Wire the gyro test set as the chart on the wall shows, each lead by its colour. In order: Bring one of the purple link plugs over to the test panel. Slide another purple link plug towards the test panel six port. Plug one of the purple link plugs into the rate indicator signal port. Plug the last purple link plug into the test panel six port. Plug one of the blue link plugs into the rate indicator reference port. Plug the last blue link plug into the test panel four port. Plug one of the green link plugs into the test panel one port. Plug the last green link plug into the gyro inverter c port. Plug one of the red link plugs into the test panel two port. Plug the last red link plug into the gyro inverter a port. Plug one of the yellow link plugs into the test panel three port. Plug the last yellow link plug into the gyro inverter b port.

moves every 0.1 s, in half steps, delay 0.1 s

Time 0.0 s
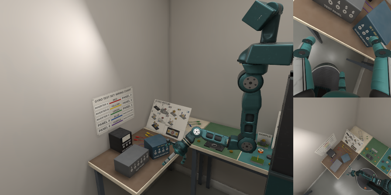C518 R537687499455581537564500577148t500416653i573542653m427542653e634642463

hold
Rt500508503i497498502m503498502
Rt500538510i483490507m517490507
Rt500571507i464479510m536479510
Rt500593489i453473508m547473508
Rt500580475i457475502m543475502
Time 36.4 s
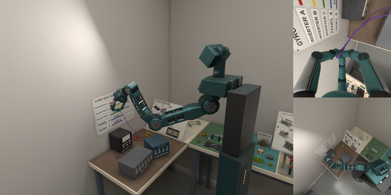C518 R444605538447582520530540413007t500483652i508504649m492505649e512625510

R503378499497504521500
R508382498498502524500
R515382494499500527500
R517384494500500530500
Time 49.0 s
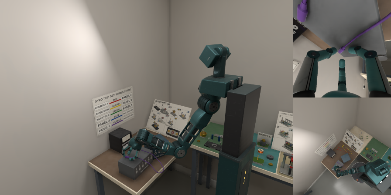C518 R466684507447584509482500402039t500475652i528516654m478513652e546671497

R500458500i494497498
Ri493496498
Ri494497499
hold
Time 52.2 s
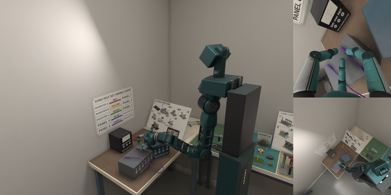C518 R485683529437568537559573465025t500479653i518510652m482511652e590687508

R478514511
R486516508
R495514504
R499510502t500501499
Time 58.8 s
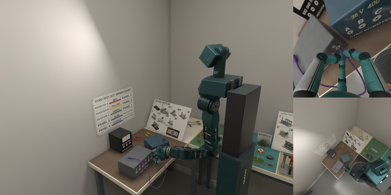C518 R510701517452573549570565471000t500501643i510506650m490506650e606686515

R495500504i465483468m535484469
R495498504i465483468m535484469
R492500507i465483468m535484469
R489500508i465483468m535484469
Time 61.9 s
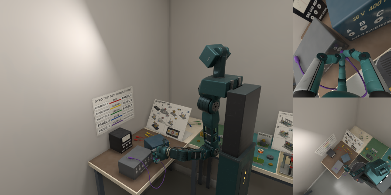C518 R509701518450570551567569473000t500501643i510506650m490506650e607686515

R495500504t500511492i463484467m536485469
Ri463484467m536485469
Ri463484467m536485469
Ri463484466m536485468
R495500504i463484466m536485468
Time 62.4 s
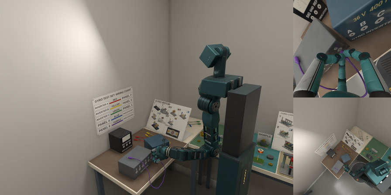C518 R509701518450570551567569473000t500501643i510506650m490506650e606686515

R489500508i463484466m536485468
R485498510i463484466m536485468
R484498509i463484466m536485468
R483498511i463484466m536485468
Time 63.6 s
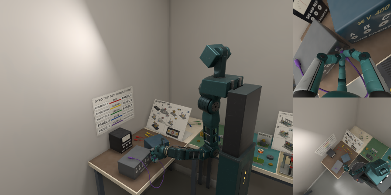C518 R507701520451570552568568472000t500502643i510506650m490506650e605686513

R500500496i463483465m536484467
Ri463483465m536484467
R496498498i463483465m536484467
R484498507i463483465m536484467
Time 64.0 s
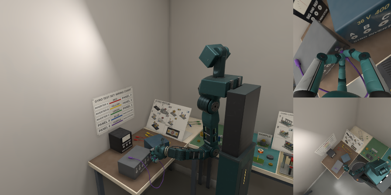C518 R507701520450570552567568472000t500501643i510506650m490506650e606686514

R474498513i463483465m536484467
R479498509i463483465m536484467
R487498502i467481469m533481469
R492498498
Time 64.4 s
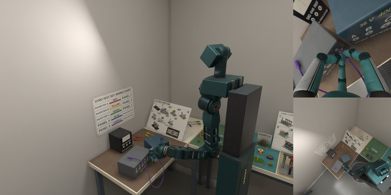C518 R506701521451570552568568472000t500502643i510506650m490506650e605686513

hold
hold
R495500497
R500500496
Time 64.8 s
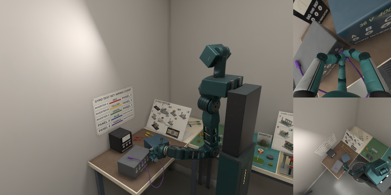C518 R506701521450570552568568473000t500502643i510506650m490506650e605686513

hold
R496500498
R483498506
R471498516
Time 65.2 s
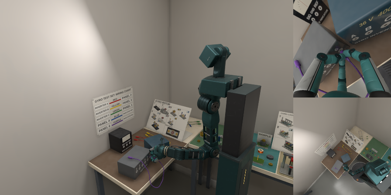C518 R506701521451570552568568472000t500502643i510506650m490506650e605686513

R474498513
R485500503
R490500497
hold
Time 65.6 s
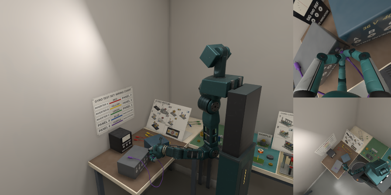C518 R504701523451570552568568472000t500502643i510506650m490506650e604686512

hold
R496500495
R501500494
hold
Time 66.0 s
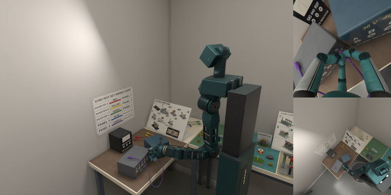C518 R505701522450570552567569473000t500502643i510506650m490506650e605686512

R497500496
R480498507
R465498517
R470498513
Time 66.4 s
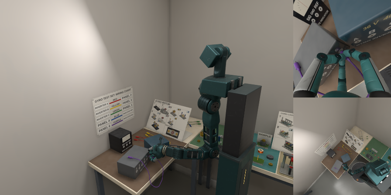C518 R503701524451570552568568472000t500502643i510506650m490506650e603687511

R483500502
R490500497
R491500495
hold
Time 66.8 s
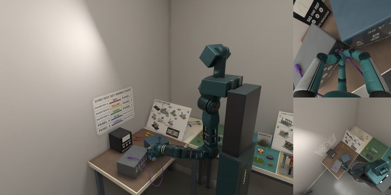C518 R502701525451570552568568472000t500502643i510506650m490506650e604687511

hold
R494500494
R499500493
hold
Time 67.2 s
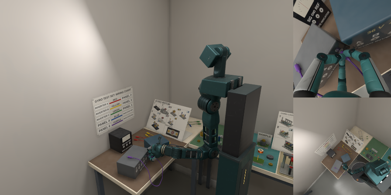C518 R503701524450570552567569473000t500502643i510506650m490506650e604687512

R496500495
R478498506
R463500518
hold
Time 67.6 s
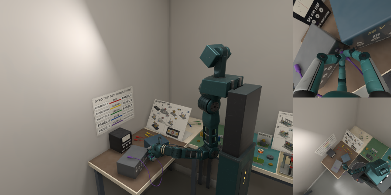C518 R501701526451570552568568472000t500502643i510506650m490506650e602687510

R479500505
R485500499
hold
hold
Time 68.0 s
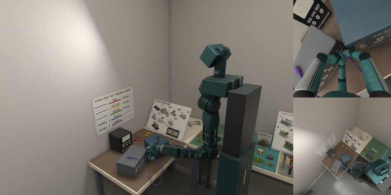C518 R501701526451570552568568472000t500502643i510506650m490506650e602687510

R494500499
R501500498
R503500499t500504497i474485479m526485479
Rt500491505i491495494m509495494
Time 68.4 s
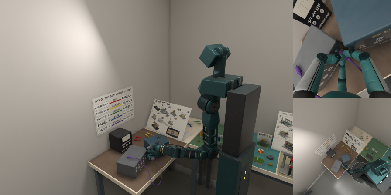C518 R501701526450570552567569473000t500502643i510506650m490506650e603687511

R505498496t500481510i504502502m496502502
R507496495t500481509i506504502m494504502
R511494492i507504503m493504503
R515488490t500494501i506504502m494503501
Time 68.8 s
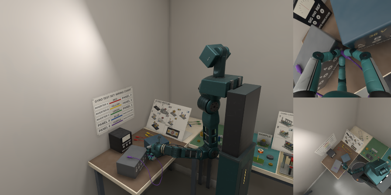C518 R502700525450570551567569473017t500483652i515509652m485508652e604686511

R520478488t500496501i503502501
R522474489
R516482493t500499500i500500499
hold
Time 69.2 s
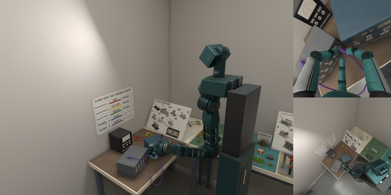C518 R506696523450570551567569473024t500479653i518510653m482510652e606686513

hold
hold
R503508499509492500500t500502500i498499500m502499500
R508514498518484501500t500503499i496498499m504498499
R511518497523482499500t500514494i483490491m517490491
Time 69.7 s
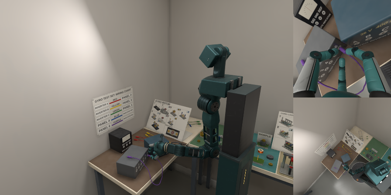C518 R507697523447566553569570481021t500481652i516509652m484509652e609686514

R510516499525482500500t500504500i497499500m503498500
R507516499525480500500t500501502i500500502m500500502
R507518499521482500500t500503499i495497498m505497498
R506518501512488500500t500499501i502501502m498501502
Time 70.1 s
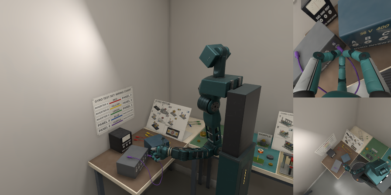C518 R508700523441558556570571501010t500486652i511507651m489506651e616684518

R505512503t500503499i497498499m504498499
R504508502t500511495i487493492m513492492
R502506501t500502501i499500502m500500502
Rt500500502i501500503m499500503
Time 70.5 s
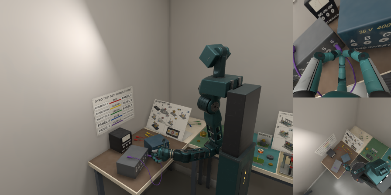C518 R509702523439556556570571505000t500492650i506504649m494503649e618683518

R495500504t500500502i501501503m500500503
R478500511t500503501i498499501m502499501
R464500516t500504500i496498500m504498500
R476498510t500505500i495497500m505497500
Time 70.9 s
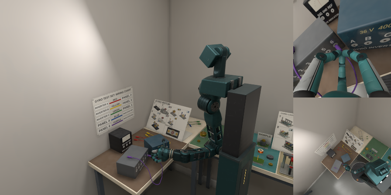C518 R506703524439556556570571505001t500492653i508505653m493504653e616684516

R495498502t500506497i492495495m508495495
R501502498t500507496i490494494m510494494
R504502497t500508496m510494494
Ri489494494m511494494
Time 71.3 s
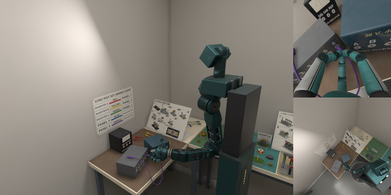C518 R506702524439556556570571505000t500494652i508504653m493504653e616684516

Rt500508496i488493493m512493493
Rt500509496i487492492m513492492
Rt500510495i486492491m514492491
Ri485491490m515491490
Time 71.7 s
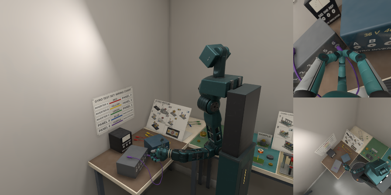C518 R506702524439556556570572505000t500494653i507504654m493504654e616684516

R505492498t500511494i484491490m516490490
R512472495t500512493i483490488m518490488
R505450496498502499500t500510494i486492491m516491490
R490432501495506497500t500508496i491495494m512493493
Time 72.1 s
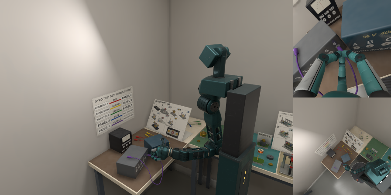C518 R507695524439557556570571504000t500494653i505503652m494504654e616684517

R470416509489514494500i490494494m513493492
R455408512483520493500t500510495i488493493m514492491
R441410516476524489500t500511494i486492491m515491490
R430418519473526487500t500512493i485491490m516491489
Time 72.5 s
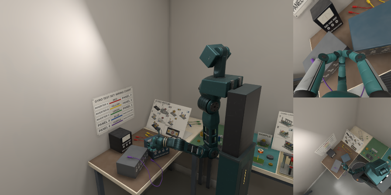C518 R499679526450566555573567486000t500493653i506504653m494504654e595687508

R419440524472528485500t500513493i484491490m517490489
R406468530469532485500t500507497i491495495m510494494
R398486533467534484500t500504498i495497497m506496496
R392494534467534484500t500504498
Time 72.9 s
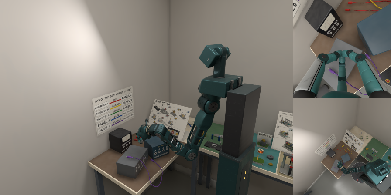C518 R480672532470583548573552456000t500493653i506504653m493504654e558679503

R393500533467534486500i495497497
R398508533468532487500
R408518530472528489500i495497497
R419532526477524492500t500504498
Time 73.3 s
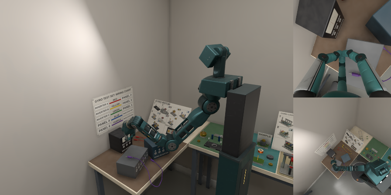C518 R459673538489594532565531430000t500493653i507504653m493504654e532661508

R433550522479522493500
R445570518481520494500m506496496
R464588512485516494500
R484602505490510497500
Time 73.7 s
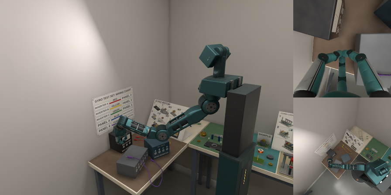C518 R448689542501598518554515417000t500493653i507504653m493504653e522648512

R498600499t500503497i495497497
R501590498
R501572498499500502500
R501554498t500504498
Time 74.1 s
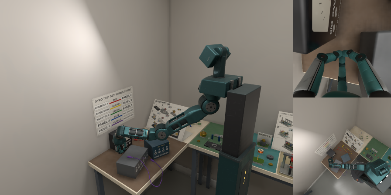C518 R448705542501599517553514417000t500492652i507504653m493504653e523648513

R500534500
hold
R498502499i496498497
hold
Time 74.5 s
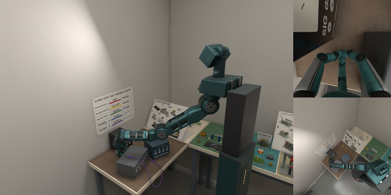C518 R448709542500599517553514417000t500492652i507504653m493504653e523648513

hold
hold
R506500497
R510500494
R514500492t500503498
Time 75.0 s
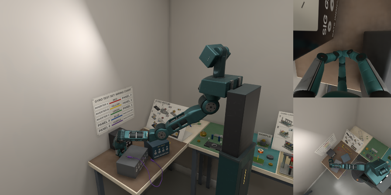C518 R448709541500599517553514417000t500492652i507504652m493504653e524650512

R514500492
R512500491m505497497
R515502490
R521500486
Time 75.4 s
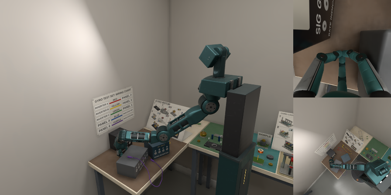C518 R450709540500599517554514417000t500492652i506504652m493504653e526653512

R525500484
R526500482
R527502480i497498498
R528502479
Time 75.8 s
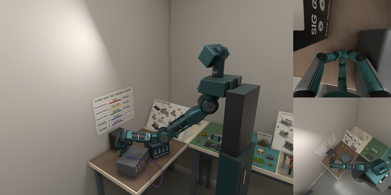C518 R452709539502599515555512417000t500492652i506503652m493504653e528655512

R528504479
R525504479
R525502479
R525502479
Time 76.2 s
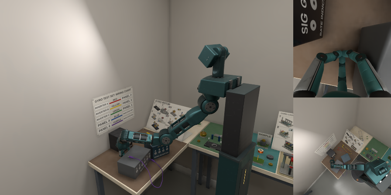C518 R455709537502599515555511417000t500492652i506503652m493504653e531659511

R525504479t500503499m505497497
R525506479
R523504479t500503498
hold
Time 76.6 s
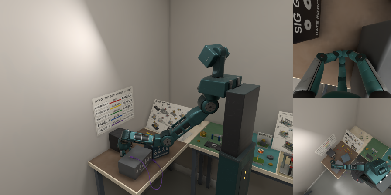C518 R458709536502599514555511417000t500492652i506503652m493504653e533661510

Ri498499498
hold
hold
hold
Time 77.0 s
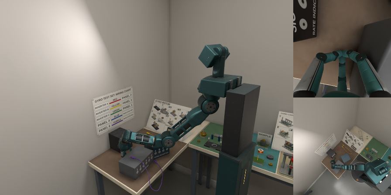C518 R458709535502599515555511417000t500492652i506504652m493504653e533661510

hold
hold
R500498496
R493490501t500502499m504498497
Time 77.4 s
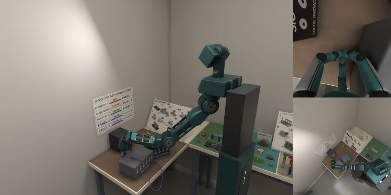C518 R458709535501599515555512417000t500492652i507504652m493504653e533661510

R485468506
R486448508
R492432507t500498500i501501500m500500499
R499424502t500489500i509505500m492505500
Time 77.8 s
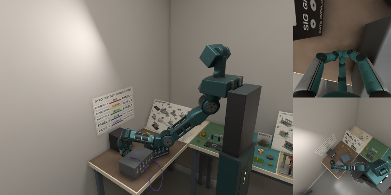C518 R456702536500599517554514417000t500492652i507504652m493504652e530658510

R513416484t500484501i514508501m487508501
R527420467501498503500t500487501m488507501
R535436453506486510500t500494501i507504501
R541458447511472517500t500499500
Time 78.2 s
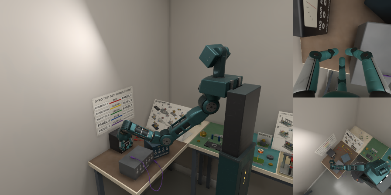C518 R459684532497598517554516418028t500477652i519511653m481511653e532660507

R544474449514464524500t500501500m499500500
R544484453515460527500i499500500m501500500
R540488456514460528500t500501500
R537492458514460528500t500501500
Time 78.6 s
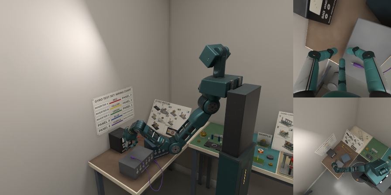C518 R468679521474594524569535437029t500477652i520512653m480511653e548674502

R537492458514460528500
R537492458514458528500t500501500i499499500m501499500
R540492456514458528500
R542496452514462528500
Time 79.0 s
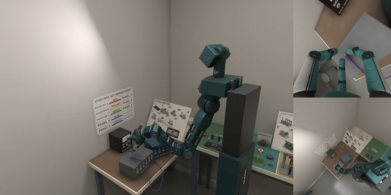C518 R475676512448583522575556464027t500478652i519511653m481511653e569683503

R539506450512468525500
R530520453509476516500
R514530471504486509500
R497534489
